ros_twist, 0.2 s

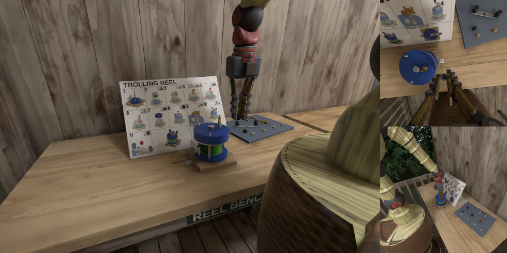R 386 -43 174, 1 -1 -100, -33 -94 0, 16. Camera 9 408 361, 77 -52 -38, -56 -83 -1

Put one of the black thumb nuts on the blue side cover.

twist: {linear: {x: -0.006, y: 0.227, z: 0.014}, angular: {x: 0.00, y: -0.03, z: 0.56}}
gripper: {position: 0.008}
